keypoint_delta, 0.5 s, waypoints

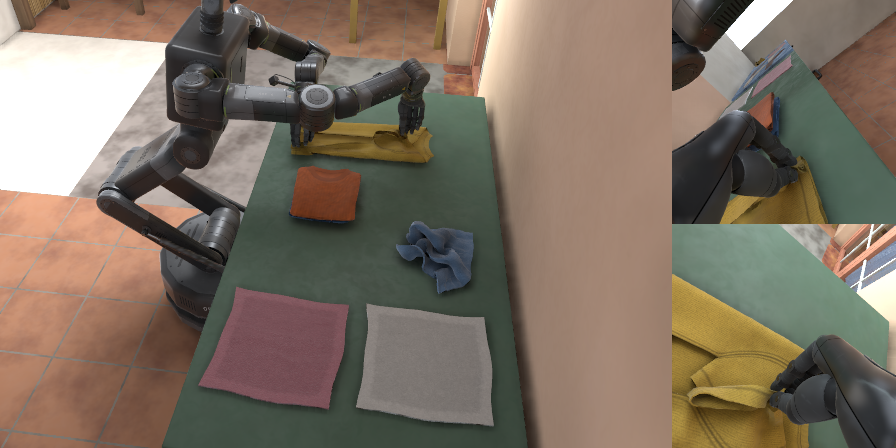R 230 1022 1530, -6 96 -27, 19 27 94, 0, tips 16 38 125, 21 51 126, 4 46 124, -12 47 122, -28 48 109. L -99 1045 1487, -3 93 -37, 6 37 93, 0, tips 15 -39 125, 21 -53 126, 8 -53 126, -13 -47 122, -27 -49 109. Base. Camera 1878, 1 68 73, 100 -2 0

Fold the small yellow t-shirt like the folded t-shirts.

R502520524499496491498498491t506546471i496472485m502490495r500501500l500501500 L501508511500497492499491485t507452469i497529485m497515492r500500500l500499500 B500500500
